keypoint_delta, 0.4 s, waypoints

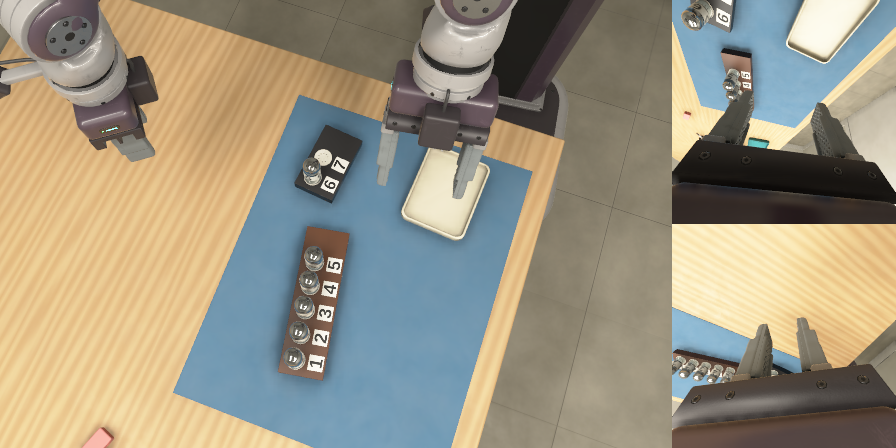R -225 619 283, -1 100 -1, -30 1 95, 32. L 88 607 229, -9 91 -41, 98 1 -18, 70. Camera 756, 0 96 28, 100 1 0

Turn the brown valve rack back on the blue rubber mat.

done
